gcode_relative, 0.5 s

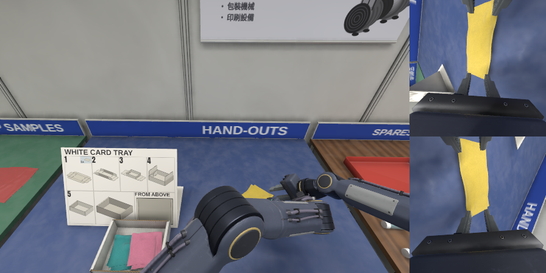R 522 -282 876, 43 47 -77, 53 56 64, 30. L 426 -190 876, 44 46 -77, -54 -55 -64, 31. Base. Camera 59 -3 1512, 80 0 -61, 0 -100 0

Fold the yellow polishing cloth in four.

T1 G91 G1 X-9.3 Y3.5 Z0.4 A-2.7 B6.4 C-11.9 S33.0
T2 G91 G1 X21.1 Y13.5 Z0.9 A-6.5 B3.0 C-15.1 S31.0
